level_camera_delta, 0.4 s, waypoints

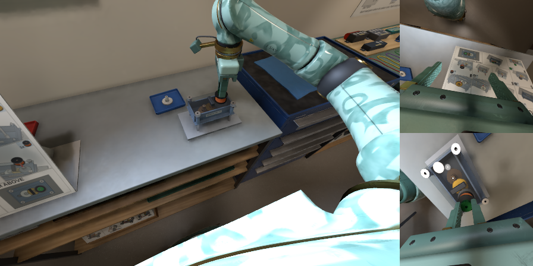R 72 326 398, 0 100 0, -4 0 100, 23. L -422 174 88, 1 100 0, -94 1 -35, 110. Base. Head -21 55. Camera 1280, 0 82 57, 100 0 0

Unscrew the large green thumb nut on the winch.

R500500500500609500511 L500500499499499501500 B500500499
